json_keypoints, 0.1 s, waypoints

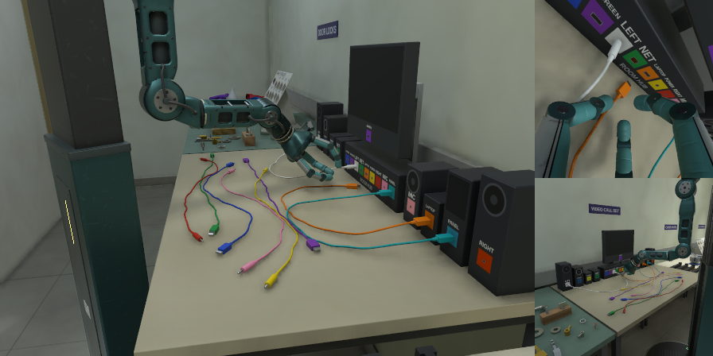R 461 -143 899, 50 -63 -59, -50 -77 40, 31, tips 0 -24 152, 20 12 152, -21 12 152. Base. Camera -306 -850 1210, 58 75 -30, 79 -62 -3
{"arm": {"points": [400.8, -66.8, 969.8, 473.2, -123.3, 888.5, 447.9, -162.4, 908.9], "thumb": [0.0, -24.2, 152.3], "index": [20.1, 11.6, 152.1], "middle": [-20.6, 11.9, 152.1]}, "base": [0.0, 0.0, 0.000]}

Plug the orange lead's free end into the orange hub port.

{"arm": {"points": [413.3, -82.7, 963.3, 485.6, -139.4, 882.2, 461.1, -177.6, 902.3], "thumb": [0.0, -24.7, 152.0], "index": [19.6, 11.9, 152.3], "middle": [-20.3, 12.2, 152.2]}, "base": [0.2, 0.0, 0.001]}
